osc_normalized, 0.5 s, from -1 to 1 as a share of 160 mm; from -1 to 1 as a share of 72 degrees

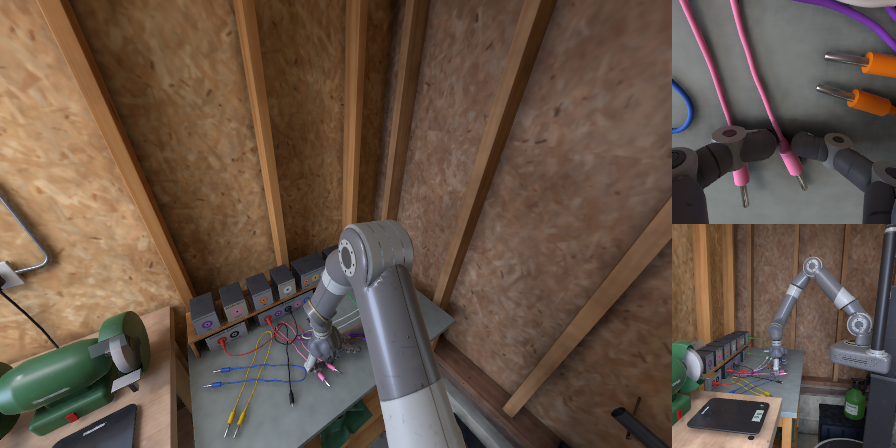R 486 130 4, -5 -5 -100, 48 -88 2, 12, tips 0 -19 158, 30 122 159, 0 17 160, -30 123 159. Base. Camera 30 147 847, 86 -9 -50, -11 -99 0

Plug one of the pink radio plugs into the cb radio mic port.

[0.000, 0.000, 0.000, 0.000, 0.000, 0.000, 1.00, 0.000, 0.025, 0.001, 0.000, 0.000, 0.000, 0.000, -0.041, 0.001, 0.000, 0.000, 0.000, 0.000, 0.000, 0.000]
